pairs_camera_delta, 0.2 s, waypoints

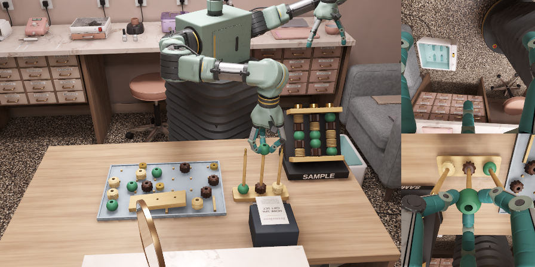R 194 41 1150, 2 84 55, -89 -24 40, 27, tips 0 -21 145, 19 11 145, -19 11 145. L 486 -376 1516, 2 84 55, -78 35 -52, 142, tips 0 82 147, 71 -41 147, -71 -41 147. Base. Camera 859, -2 -84 -54

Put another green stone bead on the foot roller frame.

R: position x=+0 y=+24 z=+15 grip=-15 thumb thumb_x=+0 thumb_y=+28 thumb_z=-16 index index_x=-32 index_y=-21 index_z=-24 middle middle_x=+33 middle_y=-20 middle_z=-26 | L: position x=+0 y=+0 z=+0 rotation rx=-0.1 ry=+0.0 rz=+0.0 | base forward=+0 left=+0 turn_left=+0.0
